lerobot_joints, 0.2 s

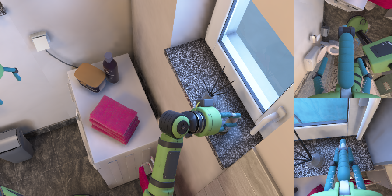R joints 143 42 -117 56 -115 82 -161, 593 -525 646, 59 -66 -47, -49 -75 44, 24. L joints 162 21 -137 62 149 -115 25, 404 213 593, 0 0 -100, 0 -100 0, 102. Torso joints 799. Camera 183 -410 1430, 42 17 -89, 41 -91 1
{"right_j1.pos": 143.4, "right_j2.pos": 41.9, "right_j3.pos": -116.8, "right_j4.pos": 55.7, "right_j5.pos": -114.6, "right_j6.pos": 81.7, "right_j7.pos": -161.3, "right_grip.pos": 24, "left_j1.pos": 162.0, "left_j2.pos": 21.1, "left_j3.pos": -137.3, "left_j4.pos": 61.7, "left_j5.pos": 149.4, "left_j6.pos": -115.1, "left_j7.pos": 25.4, "left_grip.pos": 100, "t1.pos": 798.9}

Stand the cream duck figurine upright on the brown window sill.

{"right_j1.pos": 143.4, "right_j2.pos": 41.7, "right_j3.pos": -116.7, "right_j4.pos": 55.2, "right_j5.pos": -114.5, "right_j6.pos": 81.7, "right_j7.pos": -161.5, "right_grip.pos": 46, "left_j1.pos": 162.0, "left_j2.pos": 21.1, "left_j3.pos": -137.3, "left_j4.pos": 61.7, "left_j5.pos": 149.4, "left_j6.pos": -115.1, "left_j7.pos": 25.3, "left_grip.pos": 100, "t1.pos": 799.0}
